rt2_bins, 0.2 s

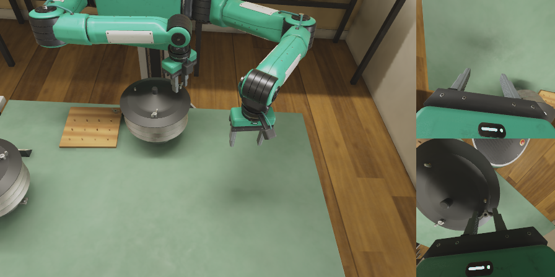R 435 209 221, -1 1 -100, -82 57 1, 32. L 654 437 243, 0 1 -100, 22 -98 -1, 70. Camera 1215 336 945, -62 -1 -79, -11 99 8

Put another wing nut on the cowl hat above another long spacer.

0 122 121 125 128 128 128 255 128 128 128 128 128 128 92
